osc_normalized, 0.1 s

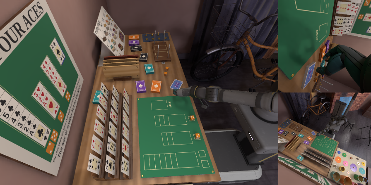R 481 -153 875, -1 -77 -63, 100 0 -1, 20, tips 12 17 104, 13 62 105, 5 37 62. Base. Camera 702 379 1524, 0 -64 -77, -100 5 -4

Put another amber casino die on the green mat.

[0.039, -0.157, 0.006, 0.026, 0.003, 0.004, 0.49, 0.000, 0.000, 0.000, 0.000, 0.000, 0.000, 0.000, 0.000, 0.000, 0.000, 0.000, 0.000]
